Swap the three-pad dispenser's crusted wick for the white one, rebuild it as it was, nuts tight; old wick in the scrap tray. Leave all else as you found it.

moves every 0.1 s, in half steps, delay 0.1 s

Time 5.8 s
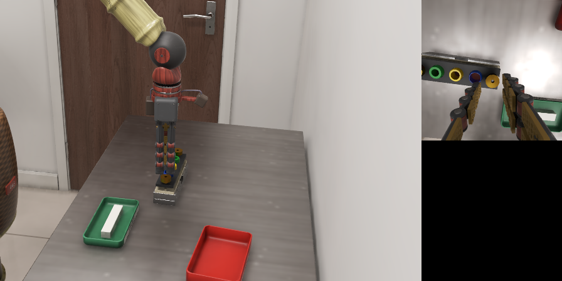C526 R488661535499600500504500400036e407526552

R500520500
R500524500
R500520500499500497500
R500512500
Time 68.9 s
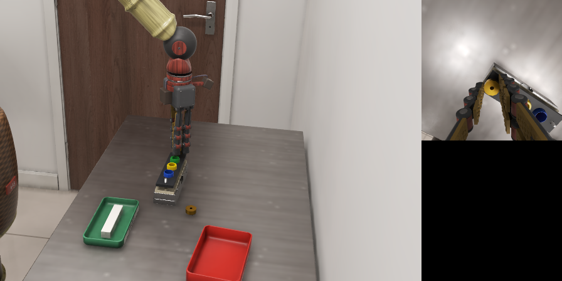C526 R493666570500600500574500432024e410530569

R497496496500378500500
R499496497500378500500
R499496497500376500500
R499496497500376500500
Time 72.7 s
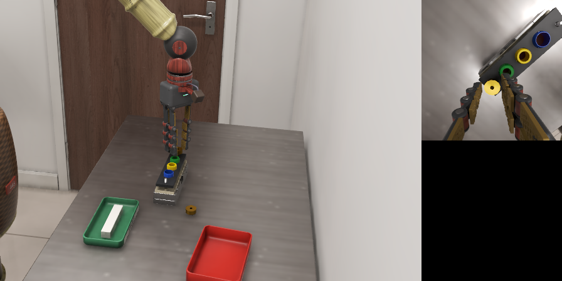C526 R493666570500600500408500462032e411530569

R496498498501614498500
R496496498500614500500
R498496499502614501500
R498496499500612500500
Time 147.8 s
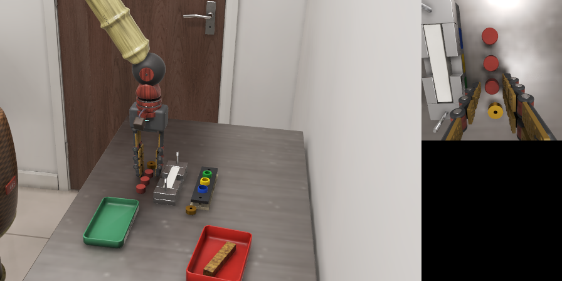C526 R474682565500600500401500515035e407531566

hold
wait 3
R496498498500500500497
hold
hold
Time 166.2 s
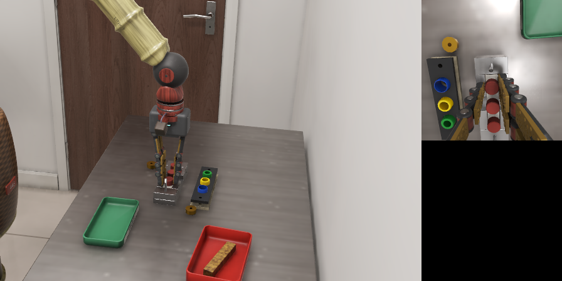C526 R490674543500600500401500514028e412534556

hold
hold
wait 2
R500486500
R502476501
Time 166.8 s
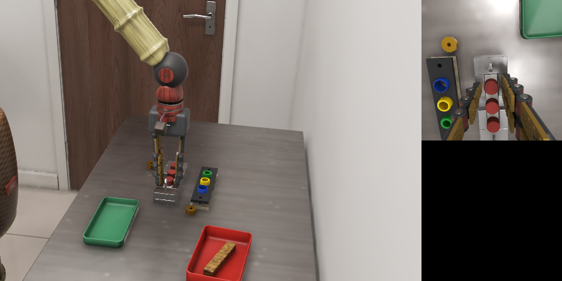C526 R489674543500600500401500514033e412533556

R511460501
R522452505500500500528
R542450511
R558462515
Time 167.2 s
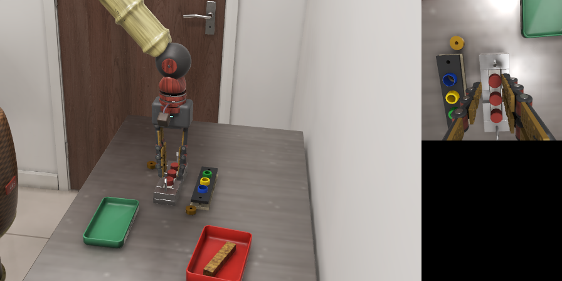C526 R495665545500600500401500514033e411531557

R569486519
R571506520
R558526515
R540532510
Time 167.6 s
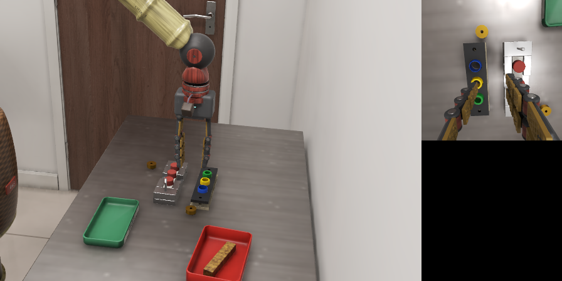C526 R508665548499600500401499514055e420539558

R519530506
R508518502
R503508499
hold
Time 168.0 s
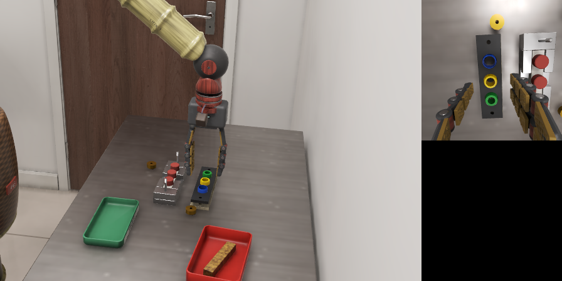C526 R512671549500600500401500514061e424544558

R498498499
hold
hold
R498508499
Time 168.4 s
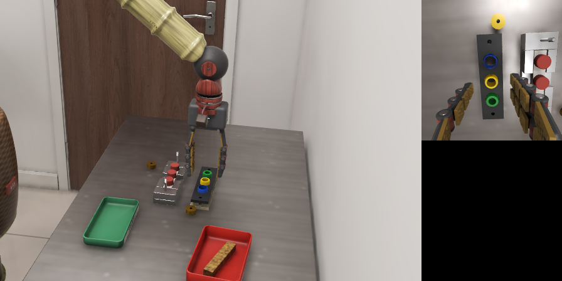C526 R512671549500600500401500514061e424544559

R498520499
R498534499
R499540497
R497538496500498500500
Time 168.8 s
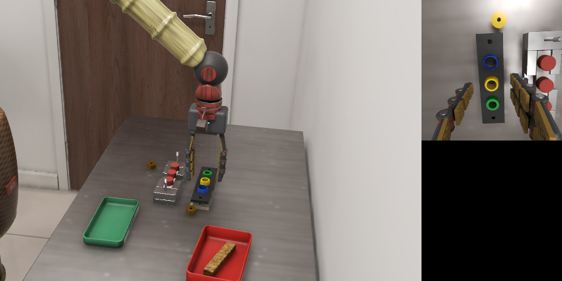C526 R513677549500600500401500514061e426548558

R499528497
R498516499
R496508500
hold
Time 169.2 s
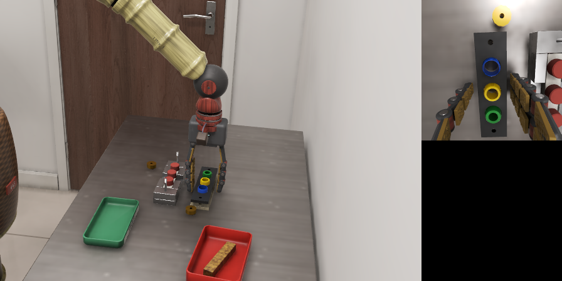C526 R513683549500600500401500514061e428550558

R498498499
hold
R498498499500500500480
hold
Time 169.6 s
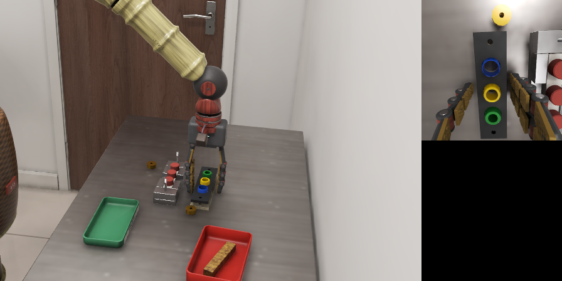C526 R513683549500600500401500514061e428551558

hold
hold
hold
hold
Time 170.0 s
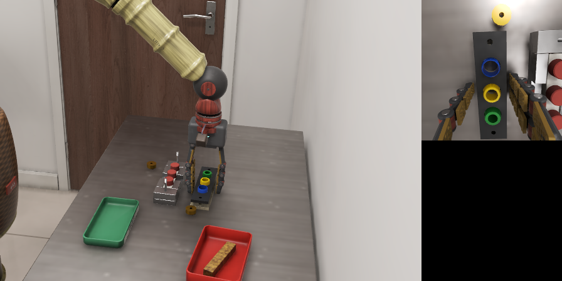C526 R513683549500600500401500514051e428551558

hold
hold
hold
hold
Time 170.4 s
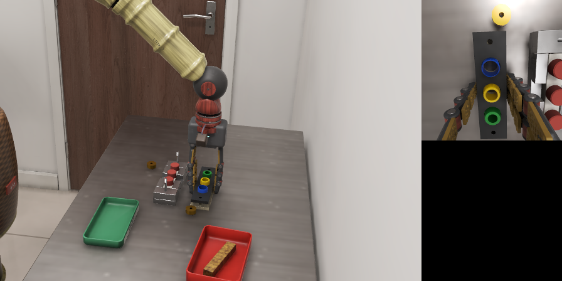C526 R513683549500600500401500514047e428551558

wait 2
R498486499
R498472499
R498448499
R494428499
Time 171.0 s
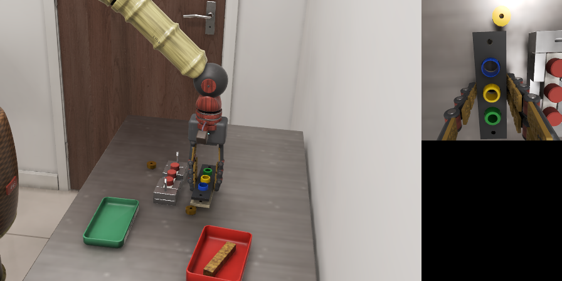C526 R513679549500600500401500514047e426548558

R487412500
R478408502
R461418504
R444438506
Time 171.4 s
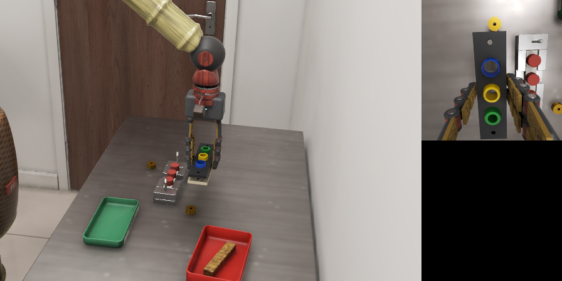C526 R507660550500600500401500514047e418536559

R432468508
R428496511
R436522509
R451532506
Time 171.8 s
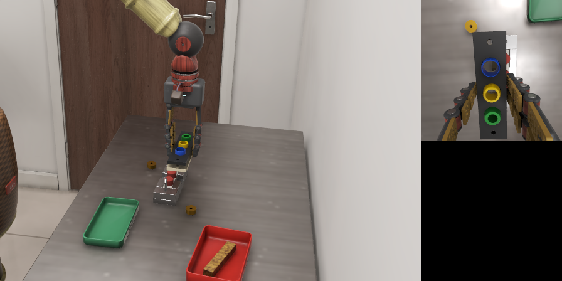C526 R493661552500600500401500514047e409529561

R470530502502502501500
R484520500
R491508500500500500500
hold
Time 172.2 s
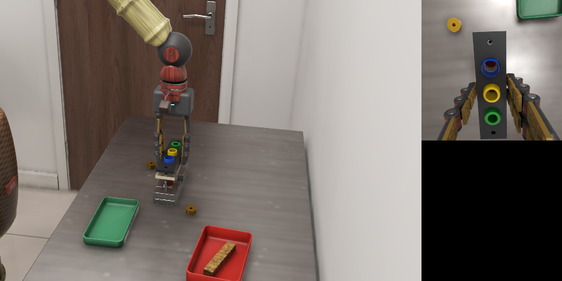C526 R491666553500600500401500514047e409529561

R498494499
hold
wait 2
R498498499
R499500497
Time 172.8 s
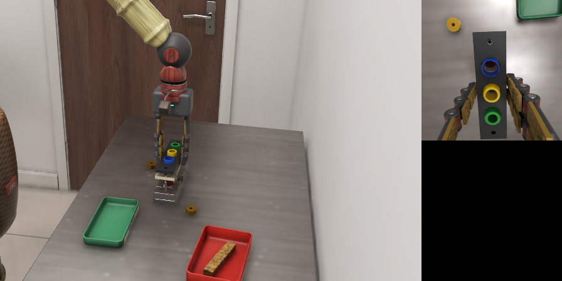C526 R491665553500600500401500514047e409529561

R499504497
R497506496
R496508498
R498508499
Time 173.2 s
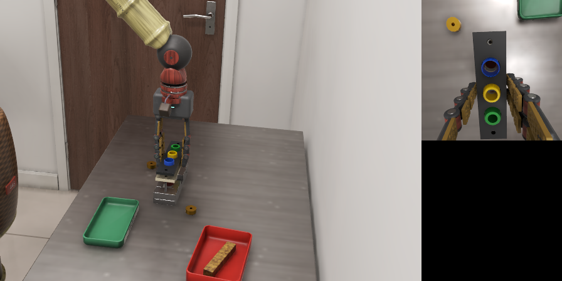C526 R491667552500600500401500514047e410530560

R498506499
R498506499
R498504499
R498508499
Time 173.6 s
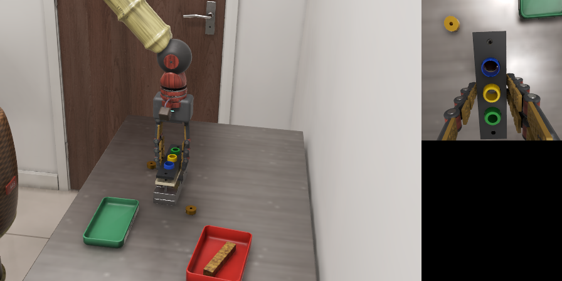C526 R491669552500600501401500514047e410531560

R498510499
R498512499
R498496499500500500500
R498492499498500499500
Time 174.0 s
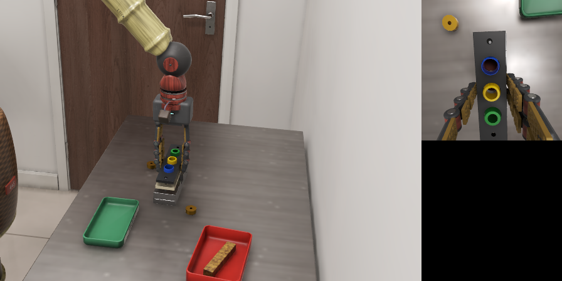C526 R491671552500600501401500514047e411532560

hold
hold
hold
hold
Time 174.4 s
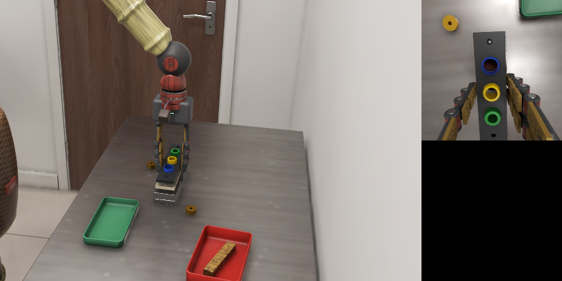C526 R491670552500600500401500514047e411532560

R496492498
R496490498
R496490498
hold
hold
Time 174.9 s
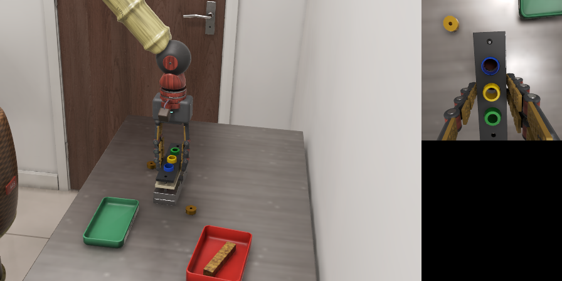C526 R491669552500600500401500514047e410531560

hold
R498498499
R498502499
R498506499
R498508499
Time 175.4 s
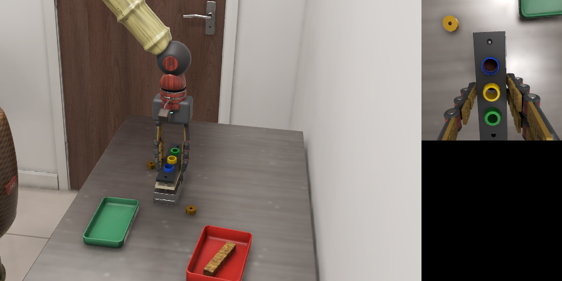C526 R491671552500600500401500514047e411532560

R498508499
R498506499
R498506499
R498506499
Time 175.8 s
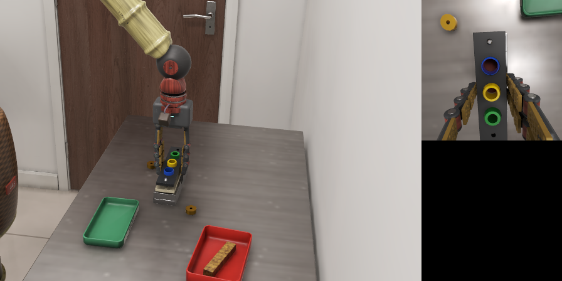C526 R491673552500600500401500514047e412533560

R498508499
R498508499500500500500
R498508499
R498506499
